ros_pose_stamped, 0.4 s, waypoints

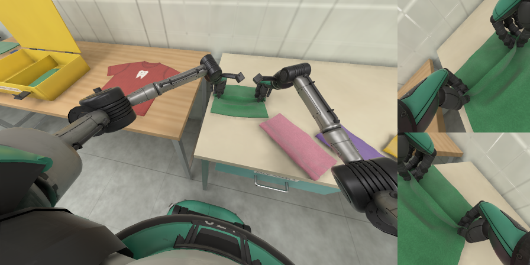R 671 -123 817, 0 1 -100, 96 29 0, 2, tips 15 36 125, 21 53 126, 4 54 126, -13 47 122, -28 49 109. L 660 60 817, 0 0 -100, -99 17 0, 1, tips 15 -37 125, 22 -52 126, 3 -54 125, -12 -48 121, -28 -49 109. Base. Head 14 49. Camera 133 19 1266, 53 16 -83, 24 -97 -3
right_pose: {position: {x: 0.6715, y: -0.1234, z: 0.8173}, orientation: {x: -0.596, y: -0.803, z: -0.003, w: 0.001}}
right_gripper: {position: 0.0019}
right_thumb: {thumb_x: 0.0146, thumb_y: 0.0363, thumb_z: 0.1248}
right_index: {index_x: 0.0207, index_y: 0.0527, index_z: 0.1261}
right_middle: {middle_x: 0.0044, middle_y: 0.0539, middle_z: 0.1257}
right_ring: {ring_x: -0.0128, ring_y: 0.0466, ring_z: 0.1220}
right_little: {little_x: -0.0280, little_y: 0.0493, little_z: 0.1092}
left_pose: {position: {x: 0.6597, y: 0.0602, z: 0.8169}, orientation: {x: 0.643, y: -0.766, z: 0.001, w: 0.000}}
left_gripper: {position: 0.0013}
left_thumb: {thumb_x: 0.0151, thumb_y: -0.0369, thumb_z: 0.1247}
left_index: {index_x: 0.0222, index_y: -0.0524, index_z: 0.1261}
left_middle: {middle_x: 0.0032, middle_y: -0.0540, middle_z: 0.1249}
left_ring: {ring_x: -0.0125, ring_y: -0.0477, ring_z: 0.1213}
left_little: {little_x: -0.0278, little_y: -0.0489, little_z: 0.1095}
base: {forward: 0.0000, left: 0.0000, turn_left: 0.000}
head: {pan: 0.248, tilt: 0.849}

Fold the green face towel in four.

right_pose: {position: {x: 0.6723, y: -0.1249, z: 0.8249}, orientation: {x: -0.596, y: -0.803, z: -0.001, w: -0.002}}
right_gripper: {position: 0.0000}
right_thumb: {thumb_x: 0.0197, thumb_y: 0.0735, thumb_z: 0.1061}
right_index: {index_x: 0.0192, index_y: 0.0314, index_z: 0.1161}
right_middle: {middle_x: 0.0048, middle_y: 0.0426, middle_z: 0.1204}
right_ring: {ring_x: -0.0127, ring_y: 0.0465, ring_z: 0.1220}
right_little: {little_x: -0.0279, little_y: 0.0496, little_z: 0.1092}
left_pose: {position: {x: 0.6594, y: 0.0619, z: 0.8244}, orientation: {x: 0.643, y: -0.766, z: 0.001, w: 0.000}}
left_gripper: {position: 0.0000}
left_thumb: {thumb_x: 0.0200, thumb_y: -0.0733, thumb_z: 0.1062}
left_index: {index_x: 0.0189, index_y: -0.0319, index_z: 0.1161}
left_middle: {middle_x: 0.0046, middle_y: -0.0441, middle_z: 0.1201}
left_ring: {ring_x: -0.0123, ring_y: -0.0475, ring_z: 0.1219}
left_little: {little_x: -0.0277, little_y: -0.0493, little_z: 0.1094}
base: {forward: 0.0002, left: 0.0002, turn_left: 0.000}
